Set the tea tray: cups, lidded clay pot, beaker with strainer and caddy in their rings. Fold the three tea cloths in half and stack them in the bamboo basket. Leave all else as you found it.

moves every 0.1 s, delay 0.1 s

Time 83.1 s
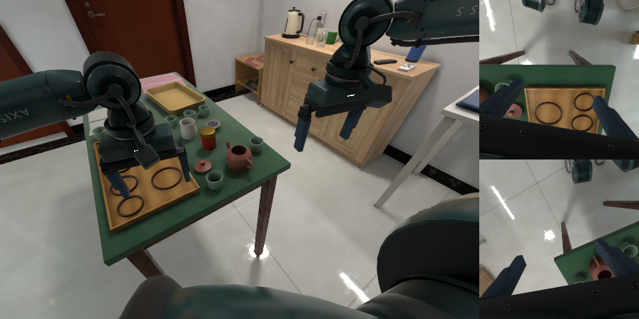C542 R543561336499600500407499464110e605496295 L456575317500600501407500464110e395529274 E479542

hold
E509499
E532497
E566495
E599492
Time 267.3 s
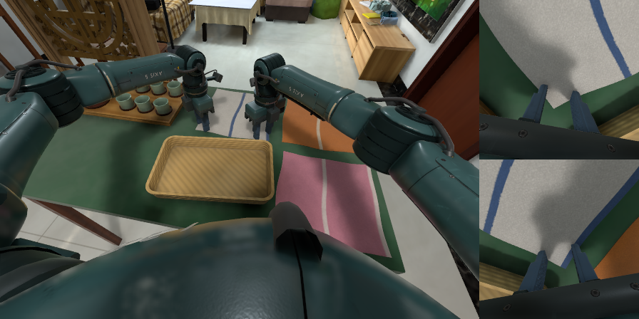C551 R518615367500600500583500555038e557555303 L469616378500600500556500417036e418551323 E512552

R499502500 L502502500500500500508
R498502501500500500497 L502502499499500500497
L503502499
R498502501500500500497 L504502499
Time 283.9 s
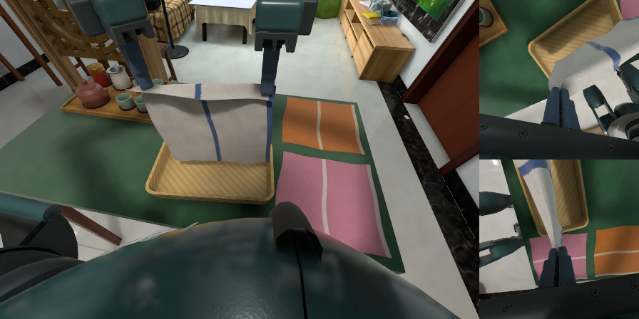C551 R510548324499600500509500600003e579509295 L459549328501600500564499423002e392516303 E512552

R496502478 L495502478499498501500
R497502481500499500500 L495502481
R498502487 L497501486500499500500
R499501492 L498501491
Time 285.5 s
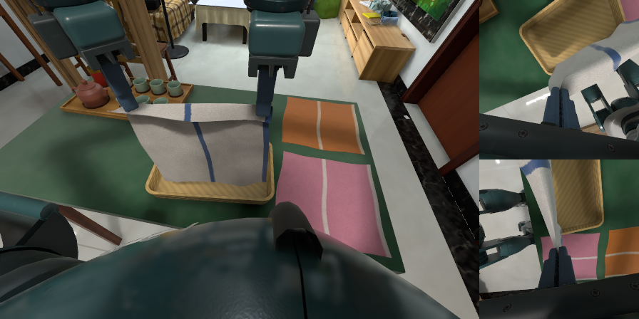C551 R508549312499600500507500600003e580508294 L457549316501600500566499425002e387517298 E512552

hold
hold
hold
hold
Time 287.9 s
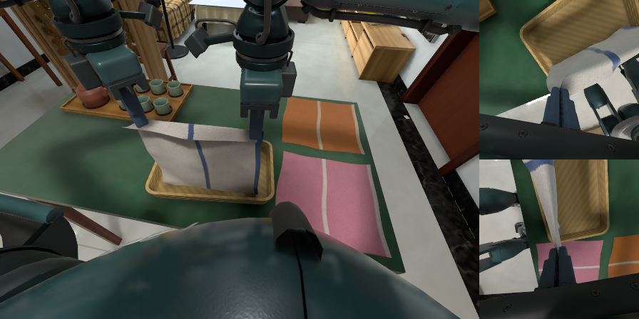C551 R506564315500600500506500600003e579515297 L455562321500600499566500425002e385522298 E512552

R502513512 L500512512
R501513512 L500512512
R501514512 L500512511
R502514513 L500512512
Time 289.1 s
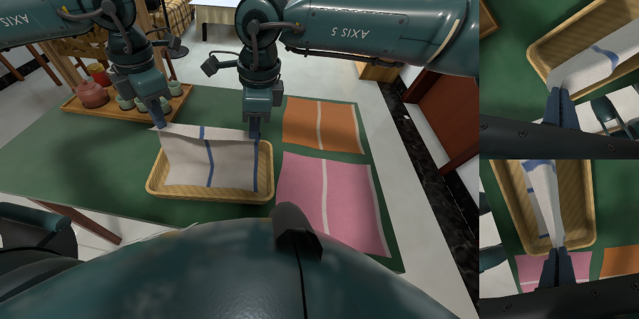C551 R507580331500600500506500600003e576525301 L456577335500600499566499425002e389526304 E512552

R502513513 L500512512
R502514512 L499512512
R501514512 L499513512
R501514512 L500512512
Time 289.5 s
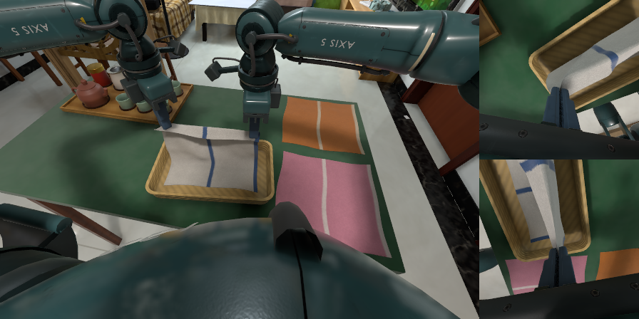C551 R508585336500600500506500600003e575528302 L457581339500600499566499425002e390527305 E512552

R502513513 L500512512
R502514513 L500512512
R502513511 L500511510
R502511509 L499510509
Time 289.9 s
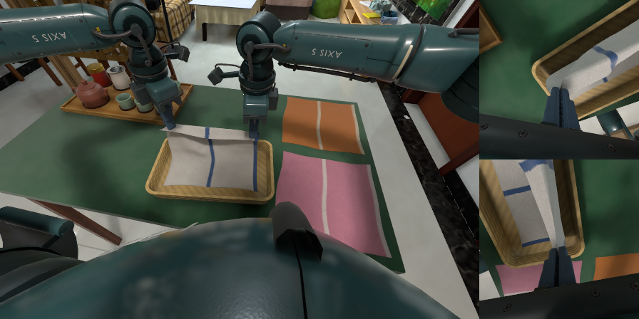C551 R508590341500600500506500600003e572531302 L457585344500600499566499425002e392529307 E512552

R502508507 L499507507
R502506505 L499505504
L499503502
L499502501
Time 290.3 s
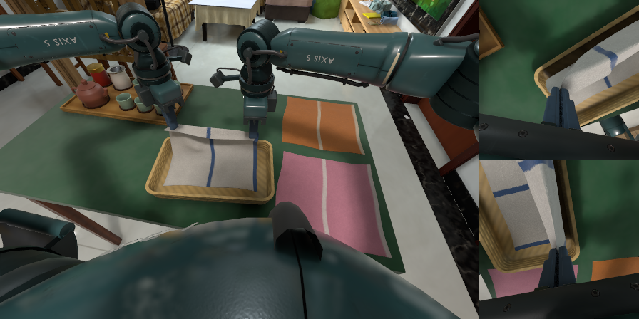C551 R508593344500600500506500600003e571533303 L457588347500600499566499425002e393530308 E512552

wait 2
R501502499 L499502499
R501502497 L498503497
R501504495 L498504493500499501500
R501505493 L498506490
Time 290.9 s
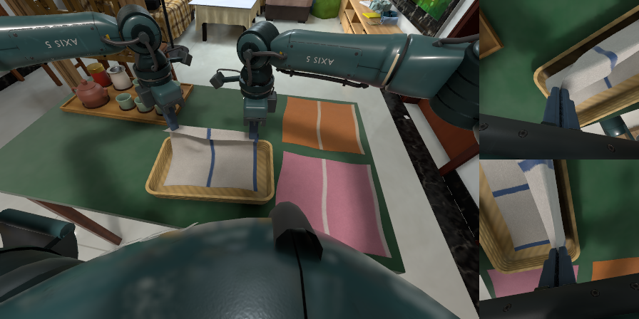C551 R508593343500600500506500600003e571533303 L457589347500600499566500425002e393530308 E512552

R502506490 L498507488
R502506488e505498499 L497508486
R502507488 L497509486
R502508489 L497509486
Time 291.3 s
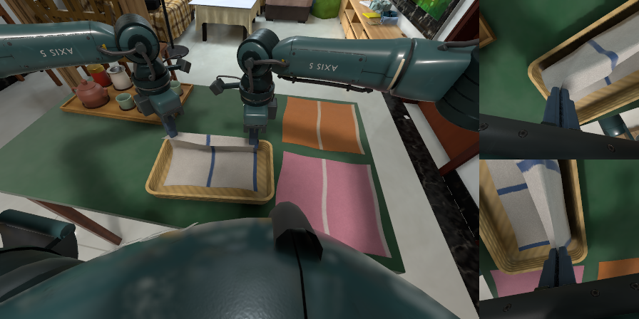C551 R508595339500600500506500600003e574532302 L457591341500600500566500425002e390531306 E512552

R502509489 L498510487
R502509490 L497511487
R501510490 L497512487500500501500
R501510490 L497512488
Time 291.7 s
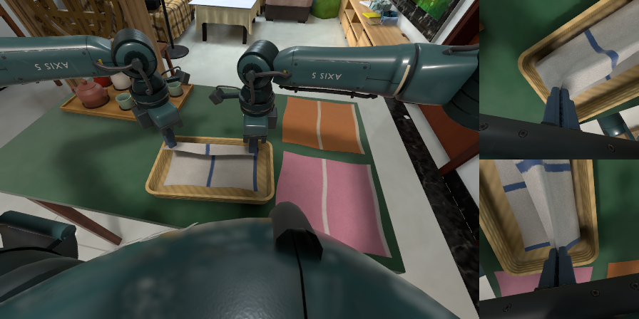C551 R508598334500600500506500600003e575534302 L456595335500600500566500425002e388533304 E512552

R502510490 L498512488e495501496
R502510490 L498512488e497500497
R502511491 L497512488
R501512491 L497513489
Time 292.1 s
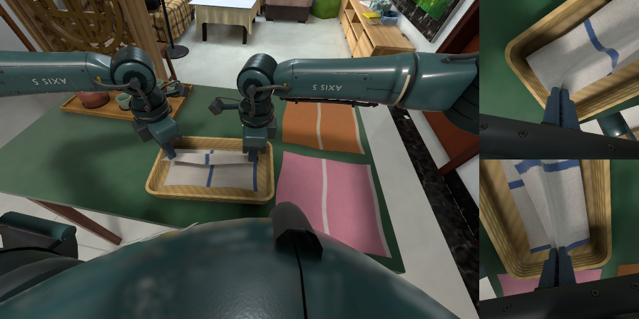C551 R508601330500600500506500600003e576535302 L456599331500600500566500425002e387533303 E512552

R501512492 L497514490
R502512493 L498515490
R502513494 L498516491
R502514495 L498516493
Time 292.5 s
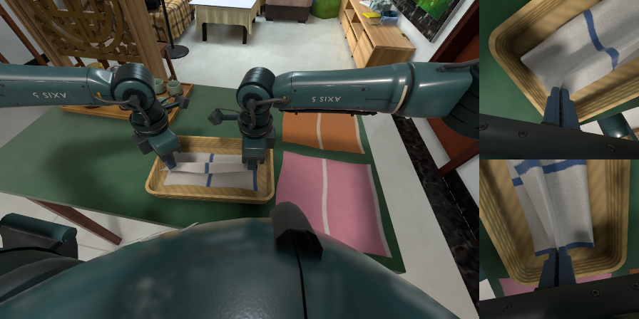C552 R508602326500600500505500600003e578534301 L457601325500600500567500426002e388532300 E512552

R502513497 L498515496
R502511498 L498513497
R502509499 L497510499
R502506500 L498507499
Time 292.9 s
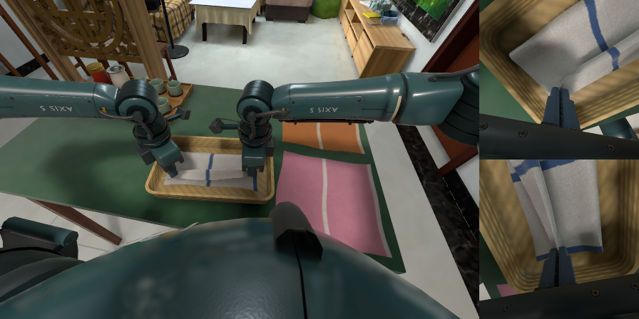C552 R508607324500600500506500600003e578536301 L457607323500600500567500425002e388534300 E512552

L498504500
hold
hold
R503502500 L498502500
R503503500
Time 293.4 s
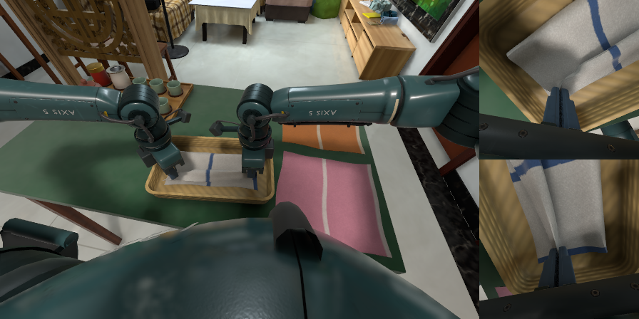C552 R508608324500600500506500600003e578537301 L457608323500600500567500425002e388535301 E512552

R503504500500501499500 L498503500
R503504500 L497504499
R504505500 L497505499
R504505500 L497506499
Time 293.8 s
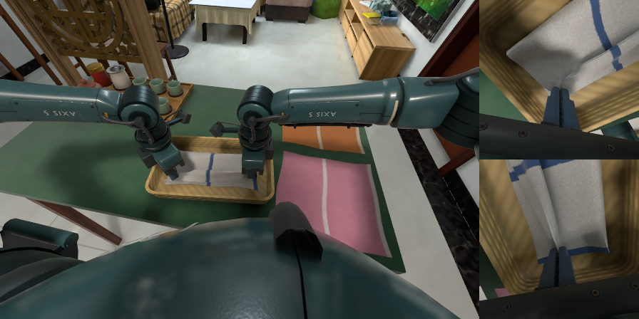C552 R508609324500600500506500600003e578537301 L456609323500600500567500425002e388535300 E512552

R505505500 L497506499
R505504500 L497505498
R504504500
L497503499
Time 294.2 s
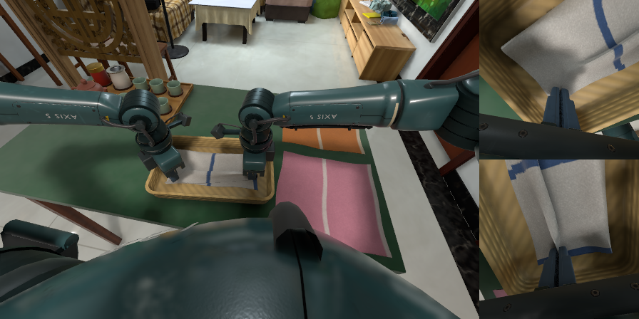C552 R509610324499600500506500600003e578538301 L457611323500600500567500425002e388536301 E512552

R504503501
hold
hold
R505503500 L496502500
L495503500
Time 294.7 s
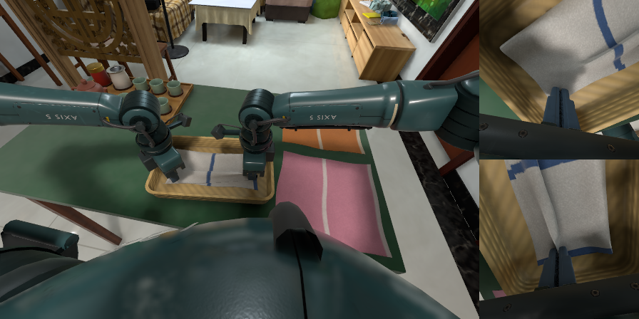C552 R509611324499600500506500600003e578538301 L457611323500600500567500425002e388536301 E512552

R506504501 L495504500500501502500
R506505501499500497500
hold
L495504500
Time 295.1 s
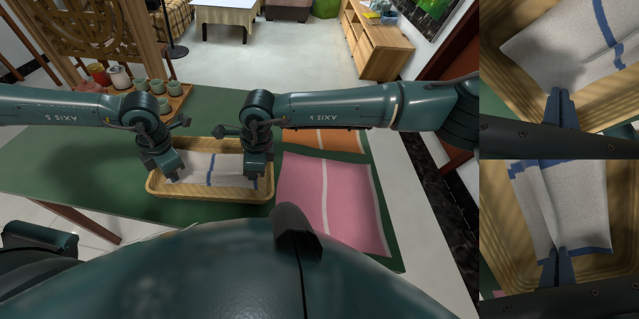C551 R508614325499600500506500600003e577541302 L456614324501600501566500424002e386539302 E512552

hold
hold
R506504501500501498539 L495504500499500502532
R506504500
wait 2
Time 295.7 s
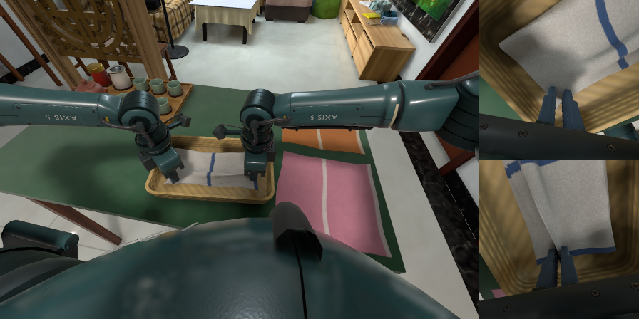C552 R510611324500600500507500600012e579538301 L456611323500600500566500425016e387536300 E512552

hold
hold
hold
hold
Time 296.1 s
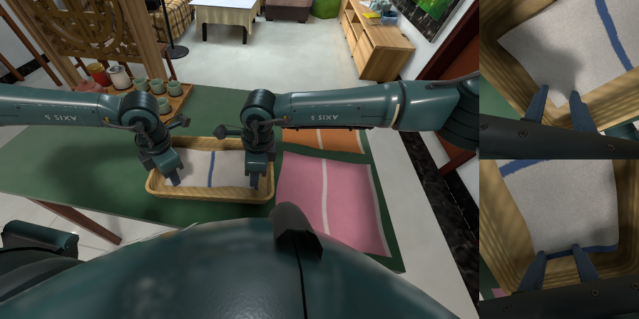C552 R510611324501600500507500600041e579538301 L455611323499600500566501425034e387536300 E512552

hold
R500504499
R500504498 L499503499
R500504497
R500503496
R500503496
